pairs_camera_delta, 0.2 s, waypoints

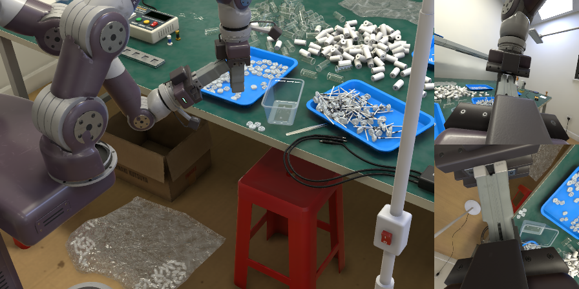R 46 -139 1381, 5 80 59, -13 -59 80, 11. L 13 -179 1346, 85 -48 -21, 13 58 -80, 1. Camera 900, -7 -79 -61

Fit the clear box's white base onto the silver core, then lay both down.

R: position x=+0 y=-1 z=+0 rotation rx=+0.0 ry=-0.1 rz=+0.1 grip=+21 | L: position x=+0 y=+0 z=+0 rotation rx=+0.0 ry=-0.1 rz=+0.1 grip=-1
